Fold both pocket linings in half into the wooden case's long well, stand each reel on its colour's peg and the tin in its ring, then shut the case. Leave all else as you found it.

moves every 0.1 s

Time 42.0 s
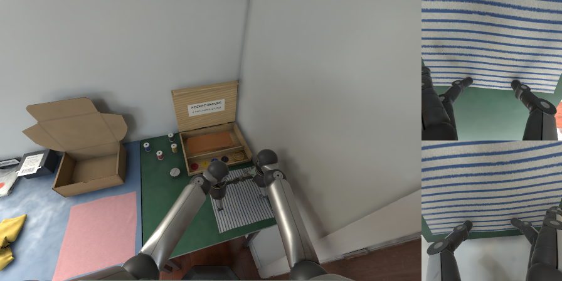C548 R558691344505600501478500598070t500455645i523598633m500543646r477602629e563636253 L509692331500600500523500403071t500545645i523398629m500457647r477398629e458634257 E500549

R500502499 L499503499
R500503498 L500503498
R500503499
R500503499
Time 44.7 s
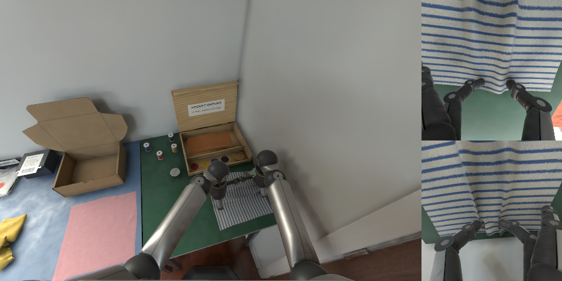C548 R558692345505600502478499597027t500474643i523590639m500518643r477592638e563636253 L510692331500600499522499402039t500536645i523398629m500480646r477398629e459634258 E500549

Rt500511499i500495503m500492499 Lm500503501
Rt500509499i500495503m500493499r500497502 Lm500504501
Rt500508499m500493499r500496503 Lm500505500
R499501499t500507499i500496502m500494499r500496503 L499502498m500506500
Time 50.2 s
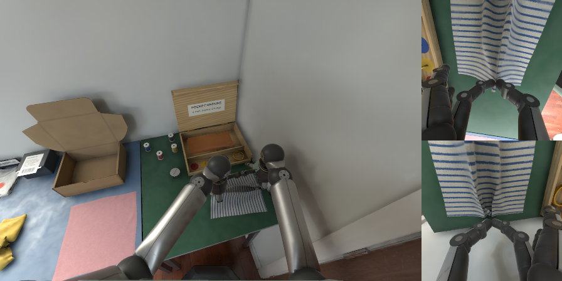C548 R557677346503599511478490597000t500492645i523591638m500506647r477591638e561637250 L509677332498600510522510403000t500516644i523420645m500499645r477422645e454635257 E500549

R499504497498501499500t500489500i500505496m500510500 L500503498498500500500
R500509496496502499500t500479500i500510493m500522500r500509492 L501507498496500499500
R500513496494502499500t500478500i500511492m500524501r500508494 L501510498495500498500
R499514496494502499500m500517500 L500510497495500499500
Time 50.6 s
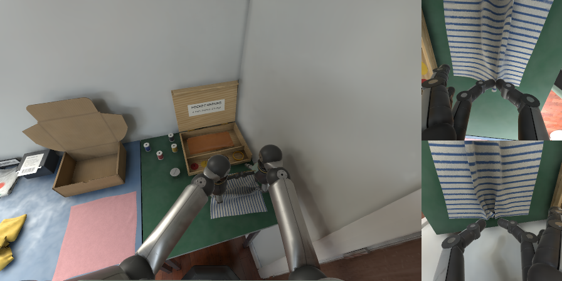C548 R557681344504600505480495598028t500477645i523600631m500523647r477595635e562637252 L509680332499600504522504403000t500516644i523420645m500499645r477422645e456635257 E500549

R499511496496501499500 L500508497496500499500
R499508497m500502500r500505496 L500506498
R499505498500500499500t500499500 L500504498
R499504499 L500502499
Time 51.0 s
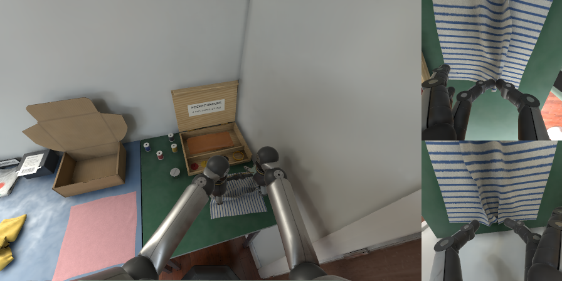C548 R557685343505600502481499598044t500468645i523602629m500530647r477601630e562636252 L509683331500600501522501402000t500516644i523420645m500499645r477422645e458635257 E500549

R499503499 L499502499
R499503500 L499502500
R500503499 L499503499
R500503499 L500502499
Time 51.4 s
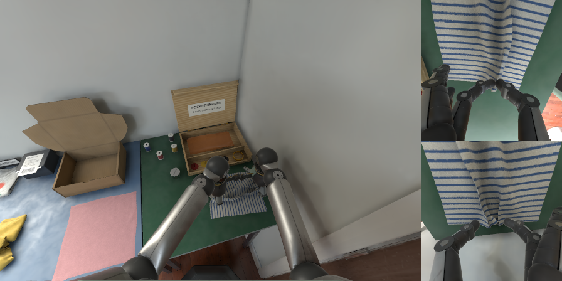C548 R557687344505600502481499598044t500468645i523602629m500530647r477601630e563636252 L509685331500600501522501402000t500516644i523420645m500499645r477422645e458635257 E500549

R499503499 L500502499
R499503499
L499500499
L499500499
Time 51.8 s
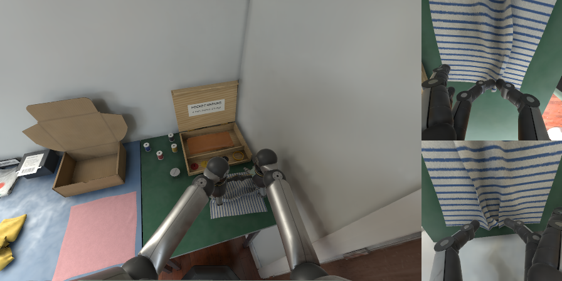C548 R557689344505600502481499598044t500468645i523602629m500530647r477601630e563637252 L509686331500600501522501402000t500516644i523420645m500499645r477422645e458635257 E500549

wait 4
L500500499
hold
hold
hold
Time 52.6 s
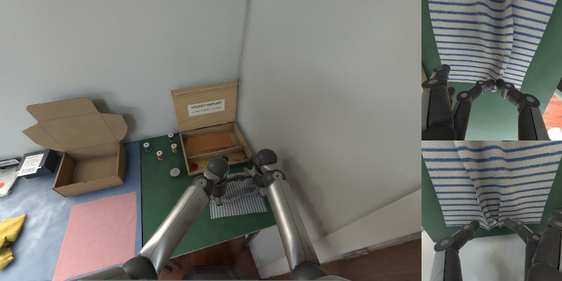C548 R557689344505600502481499598044t500468645i523602629m500530647r477601630e563637252 L509686331500600501522501402000t500516644i523420645m500499645r477422645e457635257 E500549

R499502499
R500505499
R500505499
R500503500
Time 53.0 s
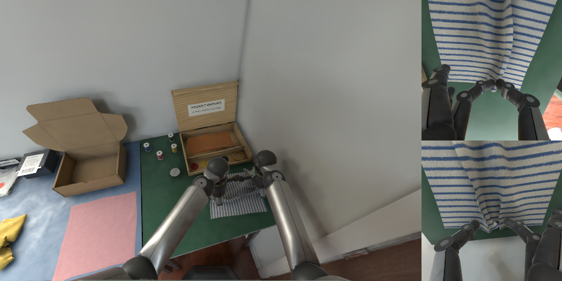C548 R557691344505600502481499598044t500468645i523602629m500530647r477601630e563637252 L509686331500600501522501402000t500516644i523420645m500499645r477422645e457635257 E500549

R500502499
R500502499
R499502499
R499503499
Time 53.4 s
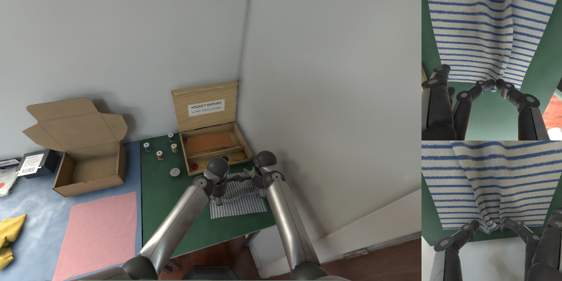C548 R557691344505600502481499598044t500468645i523602629m500530647r477601630e563637252 L509686331500600501522501402000t500516644i523420645m500499645r477422645e458635257 E500549

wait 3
Rt500504500m500496500
Rt500505500m500495500
R500502498
R500501498t500506500m500495500
R500501498499500500500t500506500m500494500
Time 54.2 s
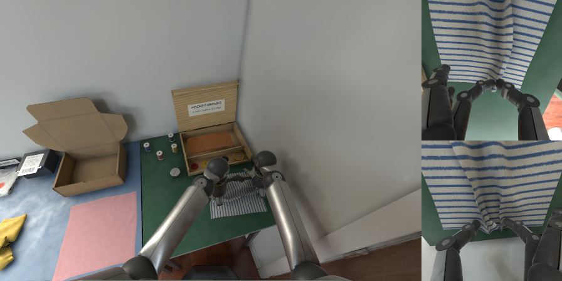C548 R557691344505600502481499598040t500471645i523602629m500528647r477601630e563637252 L509686331500600501522501402000t500516644i523420645m500499645r477422645e458635257 E500549

R499502499t500506500
Rt500506500m500494500
Rt500506500m500499500
R500502497t500506499
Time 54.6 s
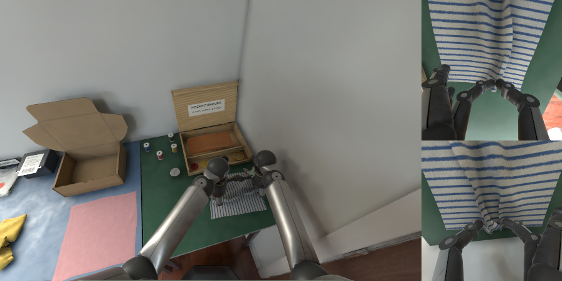C548 R557691344505600502481499598034t500476646i523602629m500528647r477601630e563636253 L509686331500600501522501402000t500516644i523420645m500499645r477422645e458635257 E500549

Rt500507499
hold
Rt500506500
R499501498t500505500m500499500
Rt500505500
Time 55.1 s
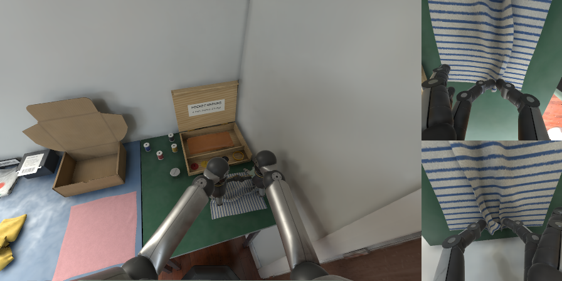C548 R557691344505600501481500598029t500482645i523602629m500529647r477601630e563636253 L509686331500600501522501402000t500516644i523420645m500499645r477422645e458635257 E500549

Rt500506500
R500502499t500506500
Rt500502499
Rt500506498i500499501m500491498r500500499
Rt500510496i500496503m500485496r500497502
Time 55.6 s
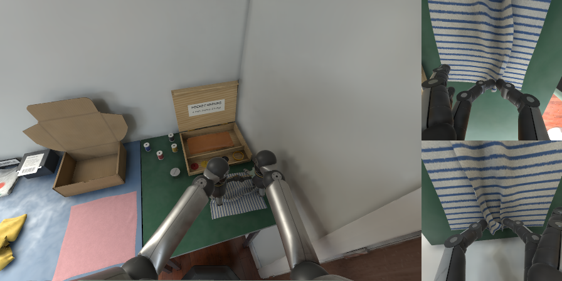C548 R557691344505600501481500598027t500483646i523602629m500528647r477601631e563636253 L509686332500600501522501402000t500516644i523420645m500499645r477422645e458635257 E500549

Rt500513495i500493506m500481495r500494505
Rt500513495i500494505r500494505
Rt500510497i500494505m500491498r500495503
Rt500507498i500494505r500496502
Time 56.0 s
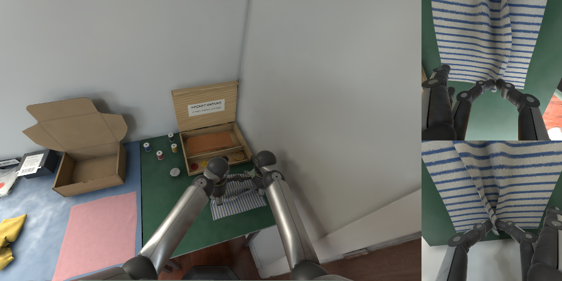C548 R557692344505600501481500598000t500494642i523596635m500512643r477592638e563636252 L509686331500600501522501402000t500516644i523420645m500499645r477422645e458635257 E500549

R499500499i500494504m500494499r500497502
Rt500507498m500493498r500493504
Rt500507498i500496502
Ri500495503r500495503
